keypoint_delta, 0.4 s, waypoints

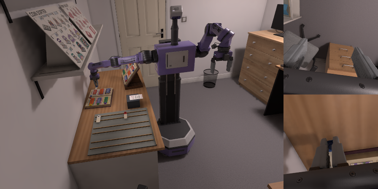R -551 838 1694, 0 100 0, 100 0 7, 12. L 461 473 1042, 0 100 0, 99 0 13, 94. Base. Camera 884, -4 51 86, 100 8 0

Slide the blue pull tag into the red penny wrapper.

R501501468506500500497500500 L500500500 B500500500
